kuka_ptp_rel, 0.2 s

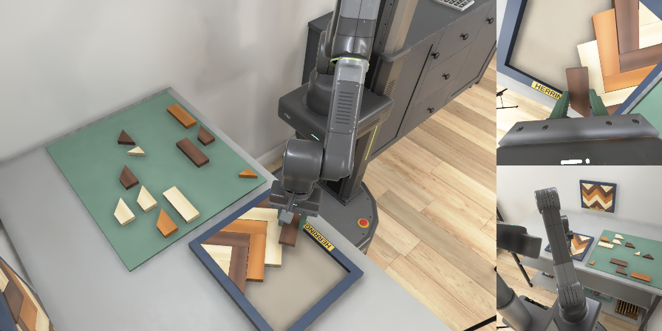R joints -40 45 89 0 47 4, 481 270 75, 0 0 -100, 59 -81 0, 38. Torso joints 460. Base. Camera 889 605 855, -42 -52 -74, -78 63 0

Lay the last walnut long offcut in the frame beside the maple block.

PTP_REL {A1 -0.67, A2 1.15, A3 -0.13, A4 -0.19, A5 -1.13, A6 -5.82}
GRIP(29.3)
